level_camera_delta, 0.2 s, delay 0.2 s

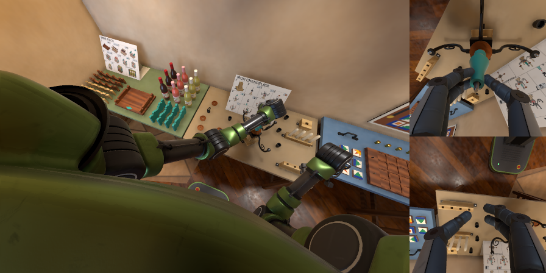R 507 687 126, -3 100 1, -98 -3 18, 22, tips 0 -20 146, 12 19 146, -12 19 146. L 362 743 451, 24 97 1, -28 6 96, 13, tips 0 17 145, 12 -14 146, -12 -13 146. Base. Camera 1828, 0 91 42, 100 0 0

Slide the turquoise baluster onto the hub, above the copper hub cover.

R500500500500500500501t500499500i500500500m500500500 L500500501500500500511t500507500i500492500m500492500 B500500500
